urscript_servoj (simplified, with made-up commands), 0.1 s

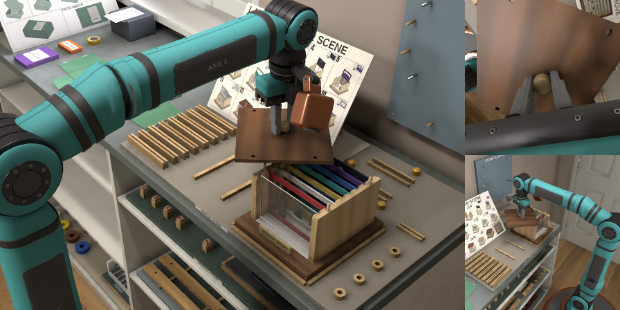R joints -16 -6 95 0 91 103, 569 149 207, 0 1 -100, 100 6 0, 25. Base. Camera 61 -754 875, 33 74 -58, 91 -40 -1
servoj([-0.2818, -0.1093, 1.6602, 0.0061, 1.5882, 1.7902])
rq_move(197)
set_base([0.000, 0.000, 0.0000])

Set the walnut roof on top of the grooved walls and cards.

servoj([-0.2282, -0.1148, 1.6638, 0.0014, 1.5849, 1.5362])
rq_move(255)
